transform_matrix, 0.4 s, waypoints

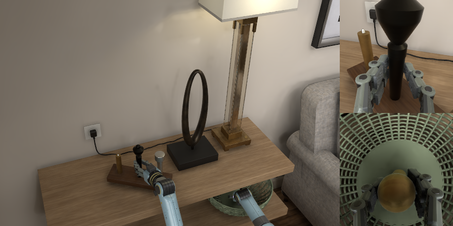R 812 -346 462, 62 -23 -75, -39 -92 -4, 42. L 843 198 880, 97 18 -18, 19 -98 2, 25. Camera -428 570 2100, 75 -31 -58, -38 -93 1
right matrix: 0.682 -0.394 0.616 0.812 -0.319 -0.918 -0.234 -0.346 0.658 -0.037 -0.752 0.462; gripper: 0.042
left matrix: 0.170 0.188 0.967 0.843 0.048 -0.982 0.182 0.198 0.984 0.016 -0.176 0.880; gripper: 0.025

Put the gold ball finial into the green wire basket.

right matrix: 0.717 -0.373 0.589 0.811 -0.286 -0.928 -0.240 -0.345 0.636 0.003 -0.772 0.458; gripper: 0.032
left matrix: 0.155 0.192 0.969 0.842 0.048 -0.981 0.187 0.199 0.987 0.017 -0.161 0.874; gripper: 0.000
